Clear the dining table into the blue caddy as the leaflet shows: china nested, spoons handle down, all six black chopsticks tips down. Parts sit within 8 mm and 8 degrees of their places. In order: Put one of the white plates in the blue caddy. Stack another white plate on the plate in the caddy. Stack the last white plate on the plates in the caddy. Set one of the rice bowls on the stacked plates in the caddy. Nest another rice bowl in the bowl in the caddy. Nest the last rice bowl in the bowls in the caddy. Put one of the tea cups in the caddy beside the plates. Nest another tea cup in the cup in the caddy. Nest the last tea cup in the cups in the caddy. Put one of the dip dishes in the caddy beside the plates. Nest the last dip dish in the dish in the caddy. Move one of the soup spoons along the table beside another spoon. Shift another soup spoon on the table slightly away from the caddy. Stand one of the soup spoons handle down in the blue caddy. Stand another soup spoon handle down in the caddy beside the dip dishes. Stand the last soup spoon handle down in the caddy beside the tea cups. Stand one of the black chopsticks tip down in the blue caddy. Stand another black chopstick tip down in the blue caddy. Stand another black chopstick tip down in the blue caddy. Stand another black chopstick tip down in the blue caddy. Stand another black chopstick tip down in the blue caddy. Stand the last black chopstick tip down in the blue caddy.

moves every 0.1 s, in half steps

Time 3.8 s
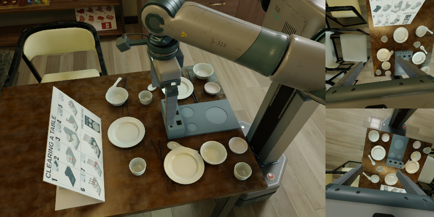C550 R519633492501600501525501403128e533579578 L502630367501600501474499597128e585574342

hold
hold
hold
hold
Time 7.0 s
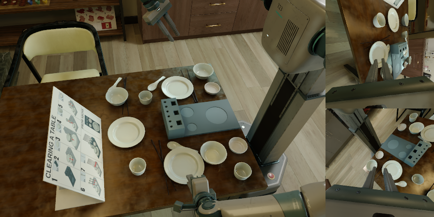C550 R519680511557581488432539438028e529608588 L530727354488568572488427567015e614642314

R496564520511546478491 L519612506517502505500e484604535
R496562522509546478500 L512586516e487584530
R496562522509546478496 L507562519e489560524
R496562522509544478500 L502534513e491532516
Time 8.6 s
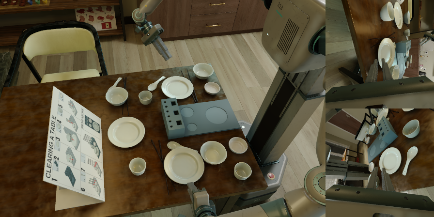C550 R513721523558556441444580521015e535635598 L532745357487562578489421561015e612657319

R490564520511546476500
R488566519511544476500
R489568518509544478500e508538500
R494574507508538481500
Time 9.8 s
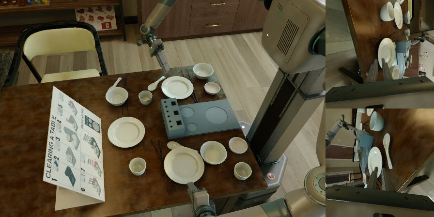C550 R512745524542552426474586545015e538649597 L532745357487562578489421561015e612658319

hold
hold
hold
hold
R504496501 L504496501
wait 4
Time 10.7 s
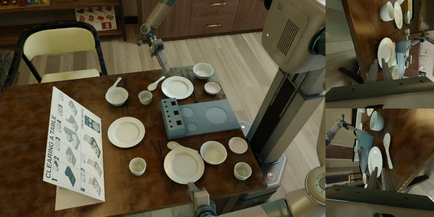C550 R512745524542552426474586545015e538648597 L532745357487562578489421561015e612657319

L500508515
L497520526
L495530538
L495532540
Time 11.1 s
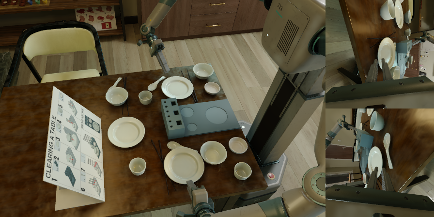C550 R512745524542552426474586545015e538648597 L532748361487562578489421561015e611659320

L495530538
L497524530
L500516521499500502500
hold
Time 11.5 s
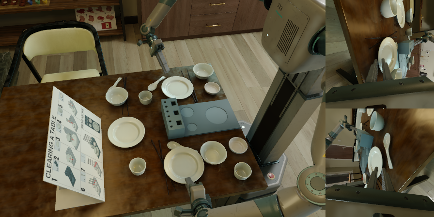C550 R512745524542552426474586545015e538648597 L531752365487562578489421561015e610662322

hold
L501500502500500500485
L502498501
hold
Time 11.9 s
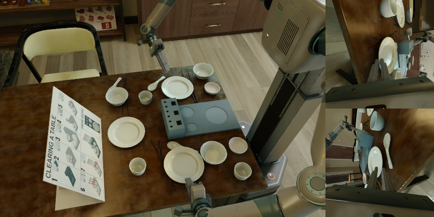C550 R512745524542552426474586545015e538648597 L531752365487561578490421560008e610662322

hold
L500498500500500500500
L496490499510500503500
L492480500522500504500e489538522
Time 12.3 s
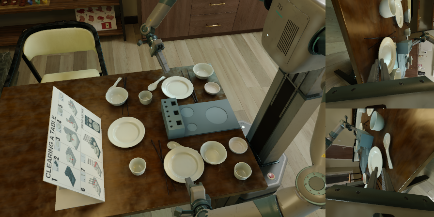C550 R512745524542552426474586545015e538648597 L531751366487558580491419557007e610663322

L488468499532500505500e489552532
L488456497534498506500e489552530
L492428500526498503500e509528511
L498400501516500503500e530504490
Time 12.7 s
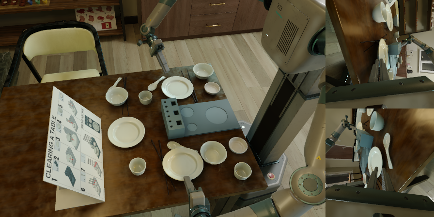C550 R512745524542552426474586545015e538649597 L529745365486545588492411544004e609670326

L502370507506502502500
L507354512501504502500
L510348522501508502500
L515350534504512501500
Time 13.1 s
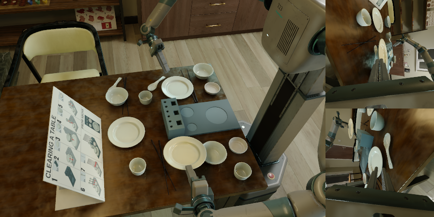C550 R512745524542552426474586545015e538648597 L529722367487544589494410543004e617663320

L523358548504516499500e512444474
L528364562504520499500e504448480
L537376581504526501500e493456488
L545390596502532501500
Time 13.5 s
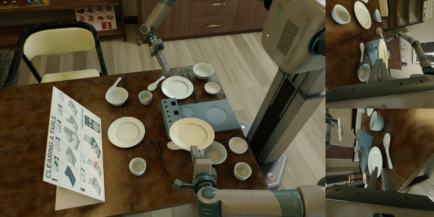C550 R512745524542552426474586545015e538649597 L533701378498543590499410543004e619655316

L553412611502536501500
L558432623502540499500
L562454631502544499500
L565472634502546499500e433514530
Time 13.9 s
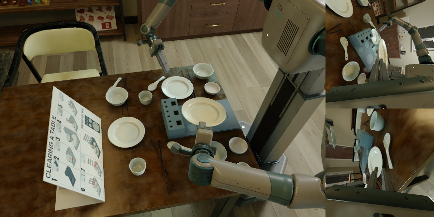C550 R512745524542552426474586545015e538649597 L542691397518544588508410543004e614652317

L565490635502546499500e427520537
L565506635504544499500e422530546
L562526631504544501500e420538554
L560546624502542501500
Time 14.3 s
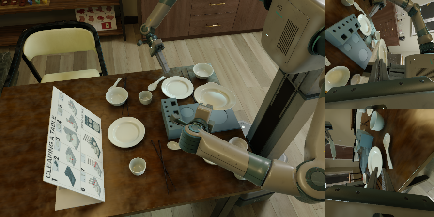C550 R512745524542552426474586545015e538649597 L550692416536543583517410539004e602656323

L555568612502538501500
L550588600502534499500
L542608583502528499500
L535622566502522499500e458570571
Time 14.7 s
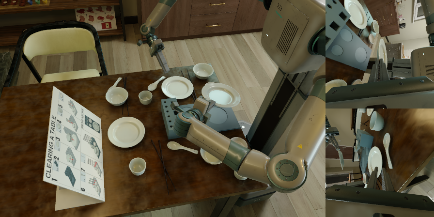C550 R512745524542552426474586545015e538649597 L558707434554542573525409534004e591666334

L525632549500516500500
L519636535500512500500
L513630520500508500500
L509614511
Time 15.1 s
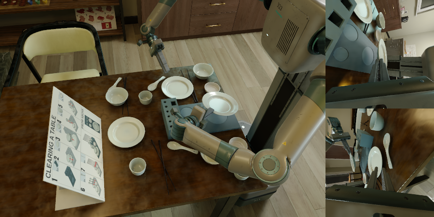C550 R512745524542552426474586545015e538648597 L561726440558543569527409533004e588676343

L507588504
L506562502
L504536499
L502516499
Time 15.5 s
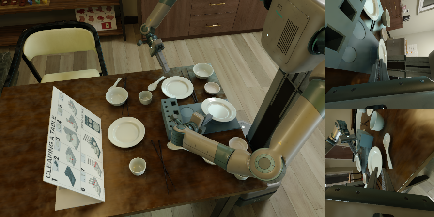C550 R512745524542552426474586545015e538648597 L561738440559543569528410533004e588682348

hold
hold
hold
R510506488 L501506496502500499500e493500504
R517516478500502500500 L500516492
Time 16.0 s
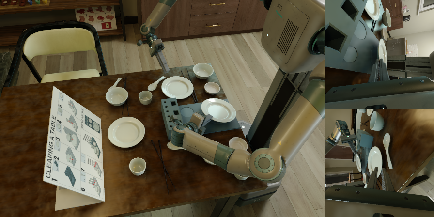C550 R512745524542552426474586545015e538649597 L561740440559543569528410533004e588682348

R522526467 L500530492
R523528463 L502540494
R523524465 L502540499
R519520470 L502534499
